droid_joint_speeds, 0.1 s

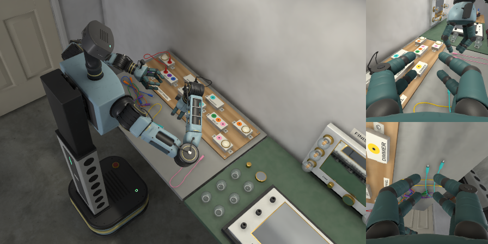R joints 38 63 -31 125 -83 101 29, 356 -211 173, -14 31 -94, -91 -41 0, 20, tips 19 -18 131, 19 18 131, -19 18 131, -19 -18 131. L joints 30 53 -55 144 29 -33 117, 377 -30 230, 47 -85 -25, -87 -49 0, 37, tips 19 26 131, 19 -27 131, -19 -27 131, -19 27 131. Torso joints 687. Base. Camera -402 -999 1500, 44 43 -79, 76 -65 7

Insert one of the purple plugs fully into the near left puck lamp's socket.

[-0.01, 0.01, 0.00, -0.01, 0.00, 0.00, -0.02, 0.82, 0.000, 0.000, 0.000, 0.000, 0.000, 0.000, 0.000, 0.000, 0.000, 0.000, 0.000, 0.000, 0.00, -0.02, -0.01, 0.00, -0.01, -0.02, 0.00, 0.67, 0.000, 0.000, 0.000, 0.000, 0.000, 0.000, 0.000, 0.000, 0.000, 0.000, 0.000, 0.000, 0.000, -0.146, 0.205, -0.02]
